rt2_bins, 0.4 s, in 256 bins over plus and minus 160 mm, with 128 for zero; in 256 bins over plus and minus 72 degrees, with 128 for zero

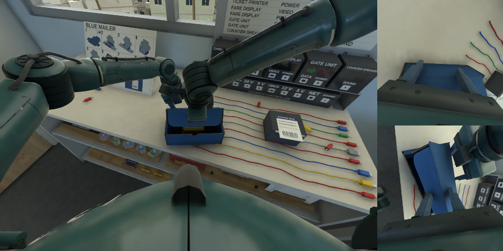R 467 -21 899, 46 0 -89, 89 1 46, 40. L 581 15 810, 7 -33 -94, -1 -94 33, 80. Base. Head 0 50. Camera 106 0 1258, 64 0 -77, 0 -100 0

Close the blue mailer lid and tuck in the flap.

0 129 128 114 128 126 128 163 128 128 128 128 128 128 69 128 128 128 128 128
